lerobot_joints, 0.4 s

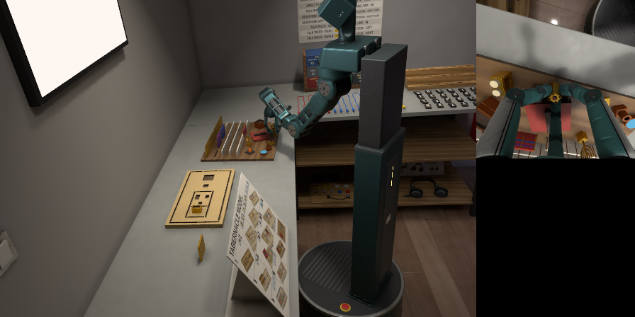R joints 18 35 85 -33 -94 -134, 545 -211 48, 0 0 -100, -28 96 0, 14, tips 0 -15 151, 13 8 152, -14 8 152. Torso joints 605. Base. Camera -633 1379 992, 60 -64 -48, -77 -63 -11
{"j1.pos": 17.7, "j2.pos": 35.0, "j3.pos": 84.7, "j4.pos": -32.5, "j5.pos": -94.0, "j6.pos": -133.8, "grip.pos": 10, "thumb_x.pos": 0.0, "thumb_y.pos": -15.4, "thumb_z.pos": 151.4, "index_x.pos": 13.1, "index_y.pos": 7.6, "index_z.pos": 152.2, "middle_x.pos": -13.6, "middle_y.pos": 7.9, "middle_z.pos": 152.2, "t1.pos": 605.2, "forward.pos": 0.0, "left.pos": 0.0, "turn_left.pos": 0.0}

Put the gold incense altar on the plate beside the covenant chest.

{"j1.pos": 17.7, "j2.pos": 35.6, "j3.pos": 85.6, "j4.pos": -32.6, "j5.pos": -95.3, "j6.pos": -134.6, "grip.pos": 0, "thumb_x.pos": 0.0, "thumb_y.pos": -5.6, "thumb_z.pos": 147.1, "index_x.pos": -0.9, "index_y.pos": -0.8, "index_z.pos": 143.7, "middle_x.pos": 0.6, "middle_y.pos": -0.7, "middle_z.pos": 143.7, "t1.pos": 605.2, "forward.pos": 0.0, "left.pos": 0.0, "turn_left.pos": 0.0}
